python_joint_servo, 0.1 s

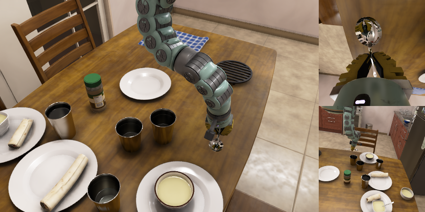R joints -121 -5 6 25 -152 28 63, 118 147 105, -23 -12 -97, 83 -54 -13, 2. Torso joints 824. Camera 450 650 754, -18 -70 -69, -96 26 -1
arm.servo_j([-2.109, -0.080, 0.113, 0.428, -2.658, 0.483, 1.098])
arm.gripper.move(0.002)
torso.move(0.824)

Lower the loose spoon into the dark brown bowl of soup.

arm.servo_j([-2.031, -0.084, 0.143, 0.446, -2.573, 0.501, 1.222])
arm.gripper.move(0.000)
